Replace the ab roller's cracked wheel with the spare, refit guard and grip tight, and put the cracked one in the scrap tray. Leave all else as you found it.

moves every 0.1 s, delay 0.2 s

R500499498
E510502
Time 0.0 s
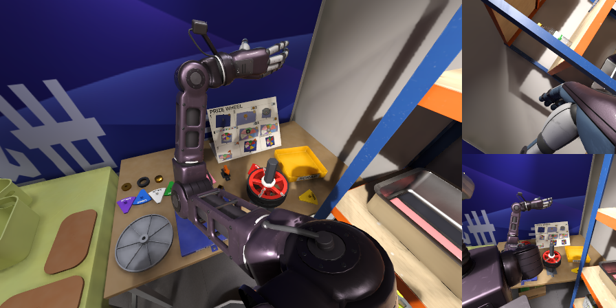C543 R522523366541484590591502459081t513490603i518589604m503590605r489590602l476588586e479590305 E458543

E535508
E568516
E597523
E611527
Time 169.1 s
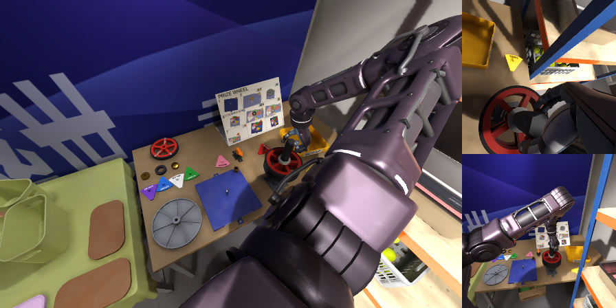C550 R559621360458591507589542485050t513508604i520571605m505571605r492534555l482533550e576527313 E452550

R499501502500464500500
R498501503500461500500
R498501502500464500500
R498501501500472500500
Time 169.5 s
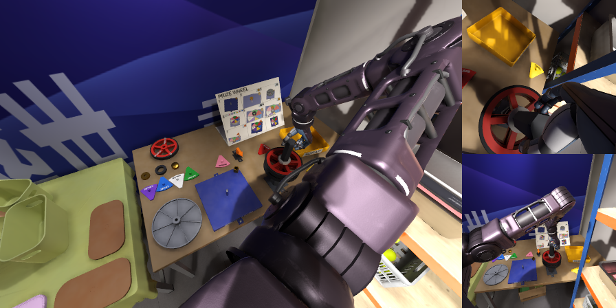C550 R559622360459591488587542525050t513508604i520571605m505571605r492534555l482533550e577527312 E452550

R498501500500482500500t500506500i500495500m500495500
R498500500500491500500
Ri500495500m500495500
Rt499504500i500495500m500495500
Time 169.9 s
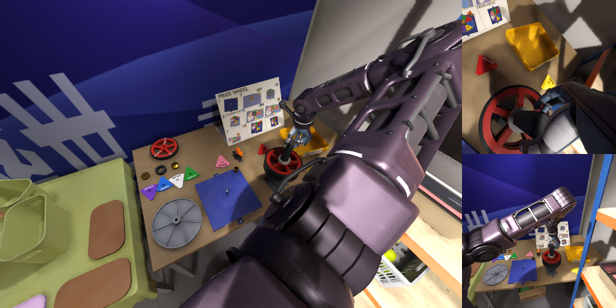C550 R559622360465591477576542549043t513512604i520567605m505567605r492534555l482533550e577527312 E452550

Rt499504500i500495500m500495500
Ri500495500m500495500
Rt501500500i500499500m500499500
Rt502518496i499492498m500492497r500500499l500500499
Rt504535488i498483495m499484493r500500498l500500498
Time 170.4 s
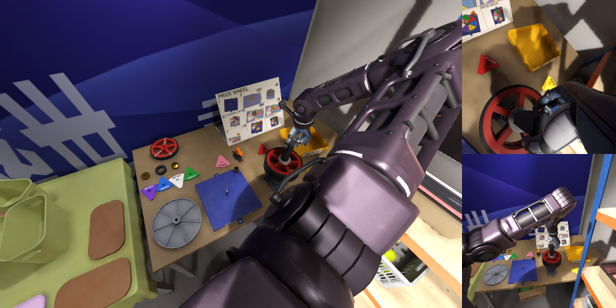C550 R559622360465591477576542549036t512514604i520563606m505563606r492534555l482533550e577527312 E452550

Rt505545479i497476492m499477490r500500497
R499500499500506501500t504541480l501500498
R499500498500515501500i498475491m500475489r500500498l501500498
R499500497499523501500r500500498
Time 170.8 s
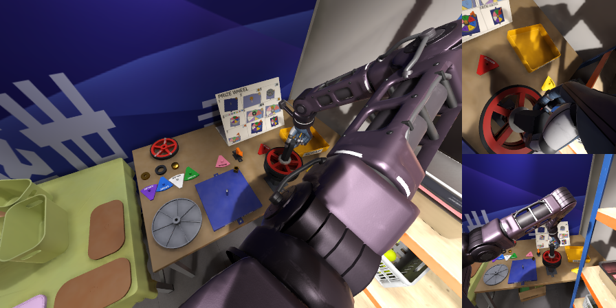C550 R559622361465591478577542548031t512519603i519562605m505563605r492534552l482533548e577527312 E452550

R499500497499526501500t507539481i498475492m498473489r500500498l500500498
R499500497499526502500
R499500496499526502500t512539481i496477492m496471488r500500498l500500498
R500500495498526503500i495476491m505475489r500500498
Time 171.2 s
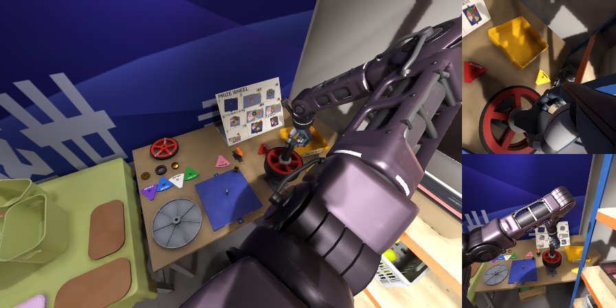C550 R559622361461592490588540525030t505521602i521560605m504566605r492534551l482533546e576527312 E452550

R500500496498527502500t514537482i494475491m507479491r500501498l500501498
R500500497498522502500
hold
R499501500499504503500t516537481i493475490m501477489r499501499l500501499
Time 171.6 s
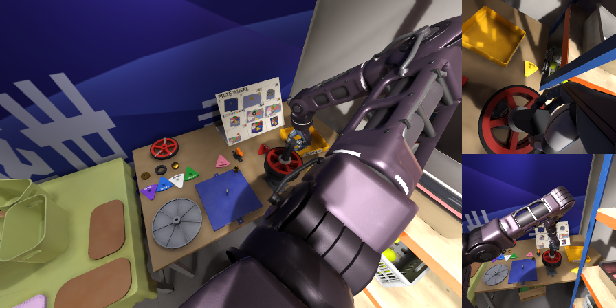C550 R559622360460591504591540493026t506522602i524561605m504561605r492534548l482534544e576527313 E452550

Rt518537481i493475490
hold
Rt515530488i494479493m501482493r500501500
Rt505511498i497493499m500494499r501500500
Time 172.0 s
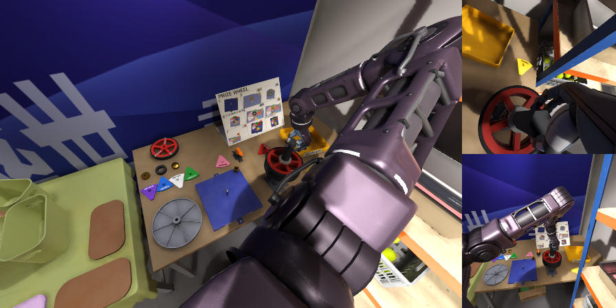C550 R560622360460592507591540489026t505522602i524560605m504561604r491535547l482535543e576527313 E452550

Rt499499500i500501500m500501500
Rt500497500i500503500m500503500r500499500
Rt501496500i500505500m500505500
Rt506484502i500514500m500515501r499499503l500499501
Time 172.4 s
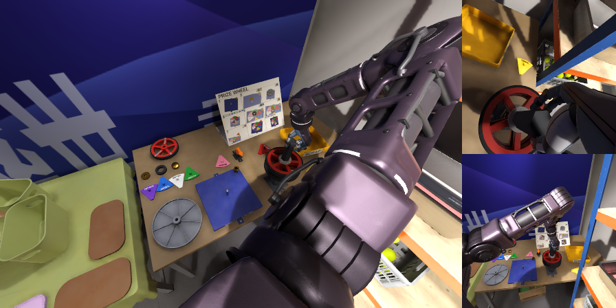C550 R559622360459591506590542488031t503519602i525563605m504563604r492535547l482535543e576527313 E452550

R498499499t509482502i496513500m501510501l500498504
Rt510485501i496507499r500500506
Rt505496501i496501500
Rt502502501m501500500l500501503
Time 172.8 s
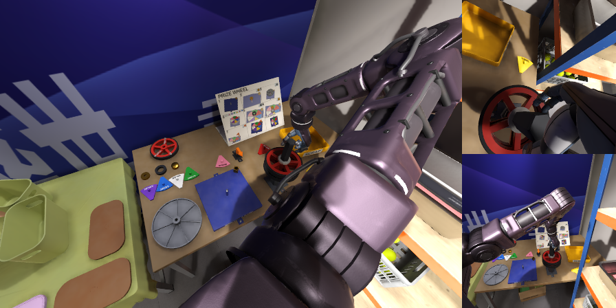C550 R559622360458590506590543487059t511503604i522575605m504574606r491534551l482533546e576527313 E452550

R499498499r500500502
R499492499i500499500l500500502
R499484499t500501500
R499474500r500500501
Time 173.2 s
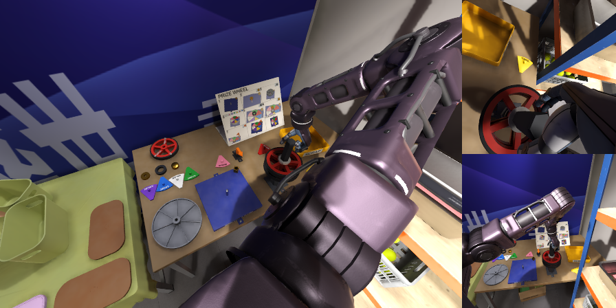C550 R559620360458590506590543487057t513504605i520574605m505573605r492534555l481533549e576527312 E452550

R499468500l501500501
R499470499
R499477499
R499487500
